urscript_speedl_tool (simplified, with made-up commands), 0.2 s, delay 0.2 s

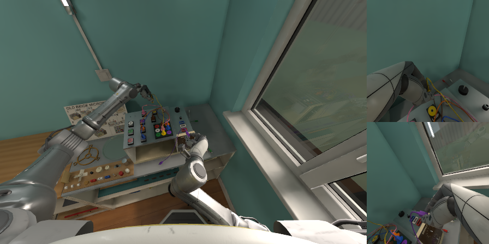R 31 495 341, -43 50 75, 87 0 50, 1, tips 16 38 135, 17 62 135, 7 48 69, -11 46 61. L -213 519 658, 48 88 2, 0 2 -100, 0, tips 17 -40 135, 17 -61 137, 7 -49 68, -11 -46 60. Base. Head 0 49. Camera 1636, 0 75 66, 100 0 0

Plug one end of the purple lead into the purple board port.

right: speedl(in_tool([0.000, 0.000, 0.000, 0.00, 0.00, 0.00]), a=5)
right: rq_move(255)
right: set_thumb([0.000, 0.000, 0.000])
right: set_index([0.000, 0.000, 0.000])
right: set_middle([0.000, 0.000, 0.000])
right: set_ring([0.000, 0.000, 0.000])
left: speedl(in_tool([-0.046, 0.023, 0.084, 0.00, 0.00, 0.00]), a=5)
left: rq_move(255)
left: set_thumb([0.000, 0.000, 0.000])
left: set_index([0.000, 0.000, 0.000])
left: set_middle([0.000, 0.000, 0.000])
left: set_ring([0.000, 0.000, 0.000])
set_base([0.000, 0.000, 0.00])
set_head([0.00, 0.00])
